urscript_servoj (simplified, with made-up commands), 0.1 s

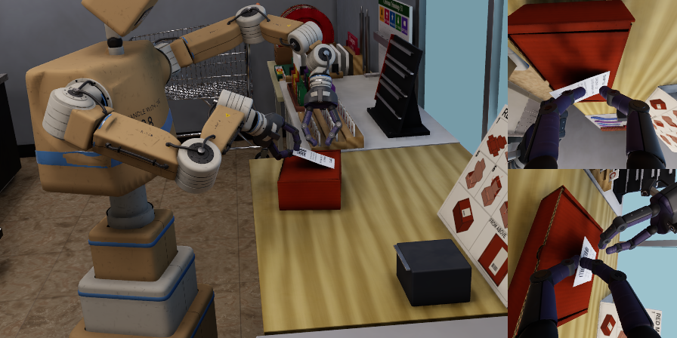R joints 66 2 -65 99 -54 -53 111, 452 127 137, 56 62 -55, 55 22 81, 0, tips 0 -23 145, 0 -12 140. L joints 114 32 -118 77 -47 39 -25, 504 177 132, 5 -53 -84, 100 10 0, 20, tips 0 19 146, 0 -18 147. Torso joints 424. Base. Camera 735 -1489 669, -23 91 -34, 97 22 -7
right: servoj([1.1569, 0.0303, -1.1262, 1.7365, -0.9453, -0.9175, 1.9452])
right: rq_move(255)
right: set_thumb([0.000, -0.023, 0.145])
right: set_index([0.000, -0.012, 0.140])
left: servoj([1.9825, 0.5583, -2.0565, 1.3508, -0.8158, 0.6807, -0.4406])
left: rq_move(214)
left: set_thumb([0.000, 0.019, 0.146])
left: set_index([0.000, -0.018, 0.147])
set_torso([0.424])
set_base([0.000, 0.000, 0.0000])

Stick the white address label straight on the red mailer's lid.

right: servoj([1.1835, -0.0258, -1.0437, 1.5997, -1.1255, -0.7980, 2.0679])
right: set_thumb([0.000, -0.011, 0.141])
right: set_index([0.000, -0.023, 0.133])
left: servoj([1.9638, 0.5448, -2.0450, 1.3456, -0.8011, 0.6658, -0.4323])
left: rq_move(213)
left: set_thumb([0.000, 0.018, 0.146])
